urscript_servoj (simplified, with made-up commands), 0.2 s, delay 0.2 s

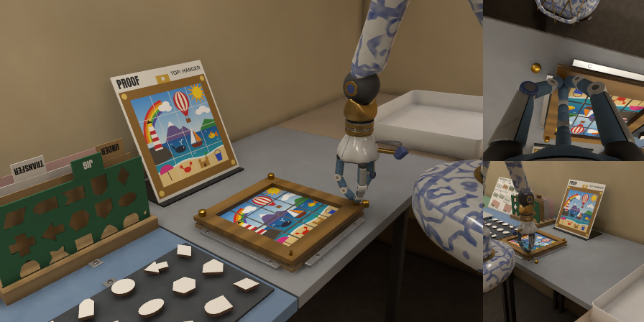R joints -32 26 -15 138 21 18 -81, 351 96 874, 0 0 -100, 19 98 0, 3, tips 0 -9 146, 9 5 147, -9 5 146. Torso joints 577. Base. Camera -144 845 1321, 71 -60 -37, -66 -75 -6
servoj([-0.5578, 0.4602, -0.2597, 2.4026, 0.3726, 0.3124, -1.4160])
rq_move(249)
set_thumb([0.000, -0.009, 0.146])
set_index([0.009, 0.005, 0.147])
set_middle([-0.009, 0.005, 0.146])
set_torso([0.577])
set_base([0.000, 0.000, 0.0000])

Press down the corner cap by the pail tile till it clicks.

servoj([-0.5333, 0.4921, -0.2325, 2.3971, 0.3888, 0.2854, -1.4310])
rq_move(255)
set_thumb([0.000, -0.003, 0.144])
set_index([0.003, 0.001, 0.143])
set_middle([0.000, 0.000, 0.143])
set_base([0.000, 0.000, -0.0001])
